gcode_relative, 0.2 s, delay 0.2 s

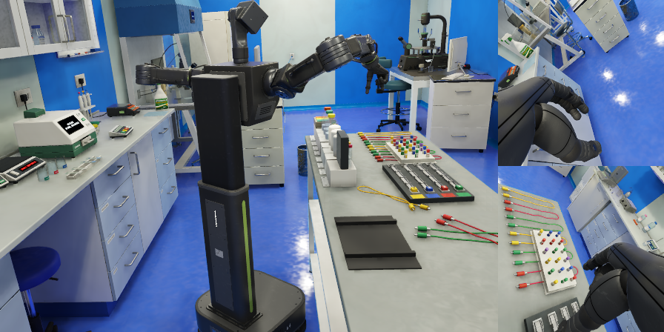R 356 -434 338, 0 0 -100, 98 -21 0, 60, tips 13 -11 103, 13 88 104, 5 37 64, -9 33 59, -17 32 52. L 280 532 205, 0 0 -100, -67 -74 0, 36, tips 13 -15 105, 20 -64 105, 6 -64 105, -8 -34 55, -18 -33 50. Base. Camera -1220 -1184 614, 69 64 -32, 66 -75 -6

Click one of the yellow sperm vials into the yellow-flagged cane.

T1 G91 G1 X22.0 Y-10.2 Z-32.1 A-4.3 B0.9 C-1.1 S39.9
T1 M100 (thumb) 0.0 4.3 0.5
T1 M100 (index) 0.0 -2.9 0.1
